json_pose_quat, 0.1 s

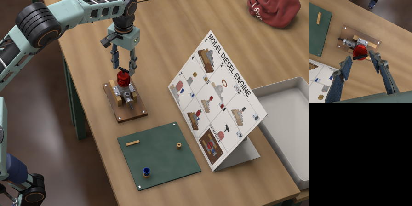R 525 239 178, 0 0 -100, -76 65 0, 55. Base. Camera 366 -933 1382, 15 63 -76, 98 -18 5
{"arm": {"position": [0.525, 0.239, 0.178], "rotation": [0.001, 0.418, -0.909, 0.000], "gripper": 0.055}, "base": [0.000, 0.000, 0.000]}

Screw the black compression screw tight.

{"arm": {"position": [0.524, 0.238, 0.178], "rotation": [0.001, 0.437, -0.900, 0.001]}}
